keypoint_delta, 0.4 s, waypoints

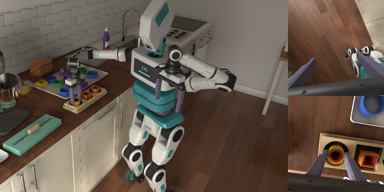R -360 965 1571, 0 100 0, 47 0 88, 53. L 172 707 1182, 0 100 0, -66 0 75, 128. Base. Camera 1017, 4 50 87, 100 -8 0

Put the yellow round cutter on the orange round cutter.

R500500500495500491505500508 L501500501
